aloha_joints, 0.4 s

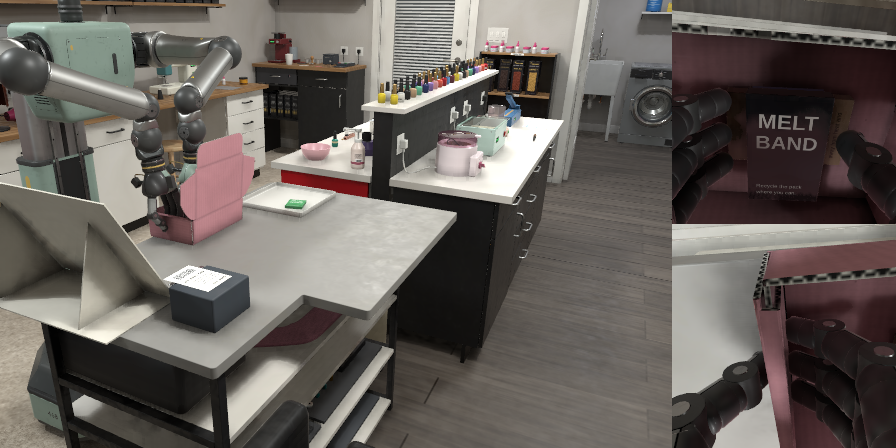R joints 93 34 -114 113 -66 -15 76, 489 -154 45, 17 0 -99, 0 100 0, 4, tips 0 -13 145, 23 9 146, 0 9 146, -23 9 146. L joints 93 4 -113 89 -67 3 85, 489 -24 43, 0 0 -100, -1 100 0, 67, tips 0 43 145, 23 -41 147, 0 -41 146, -23 -41 146. Torso joints 741. Base. Camera 1508 -1204 588, -41 84 -36, 90 44 1
[1.620, 0.069, -1.968, 1.547, -1.178, 0.053, 1.487, 0.53, 0.000, 0.043, 0.145, 0.023, -0.041, 0.147, 0.000, -0.041, 0.146, -0.023, -0.041, 0.146, 1.625, 0.599, -1.985, 1.967, -1.154, -0.269, 1.326, 0.03, 0.000, -0.013, 0.145, 0.023, 0.009, 0.146, 0.000, 0.009, 0.146, -0.023, 0.009, 0.146, 0.741, 0.000, 0.000, 0.000]

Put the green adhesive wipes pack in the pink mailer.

[1.722, 0.147, -1.919, 1.676, -1.231, 0.109, 1.530, 0.53, 0.000, 0.044, 0.145, 0.023, -0.041, 0.147, 0.000, -0.041, 0.146, -0.023, -0.041, 0.147, 1.625, 0.598, -1.986, 1.966, -1.155, -0.269, 1.327, 0.00, 0.000, 0.007, 0.135, 0.023, -0.001, 0.142, 0.000, -0.006, 0.139, -0.023, 0.000, 0.143, 0.741, 0.000, 0.000, 0.000]
